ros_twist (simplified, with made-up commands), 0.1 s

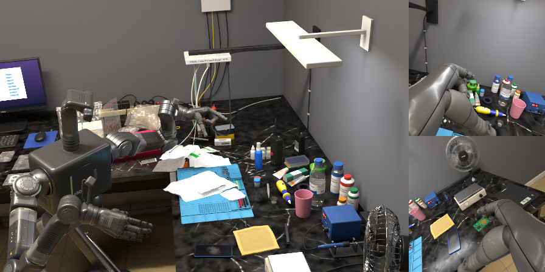R 530 -101 1021, 2 83 -55, 100 -4 -2, 96, tips 15 -12 123, 21 106 124, 4 106 125, -13 107 122, -28 104 102. L 383 508 1087, 81 3 -59, -21 -92 -34, 71, tips 15 12 123, 15 -105 124, 6 -43 76, -10 -40 69, -22 -38 62. Camera 1544 -908 1939, -59 68 -44, 77 63 -5

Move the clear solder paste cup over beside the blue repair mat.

right_twist: {linear: {x: -0.002, y: -0.003, z: 0.001}, angular: {x: 0.00, y: 0.00, z: 0.00}}
right_gripper: {position: 0.096}
right_thumb: {thumb_x: 0.000, thumb_y: 0.000, thumb_z: 0.000}
right_index: {index_x: 0.000, index_y: 0.000, index_z: 0.000}
right_middle: {middle_x: 0.000, middle_y: 0.000, middle_z: 0.000}
right_ring: {ring_x: 0.000, ring_y: 0.000, ring_z: 0.000}
right_little: {little_x: 0.000, little_y: 0.000, little_z: 0.000}
left_twist: {linear: {x: 0.102, y: 0.041, z: -0.180}, angular: {x: -0.20, y: 0.06, z: 0.08}}
left_gripper: {position: 0.058}
left_thumb: {thumb_x: 0.000, thumb_y: -0.049, thumb_z: 0.000}
left_index: {index_x: 0.000, index_y: 0.056, index_z: 0.002}
left_middle: {middle_x: 0.000, middle_y: 0.000, middle_z: 0.000}
left_ring: {ring_x: 0.000, ring_y: 0.000, ring_z: 0.000}
left_little: {little_x: 0.000, little_y: 0.000, little_z: 0.000}
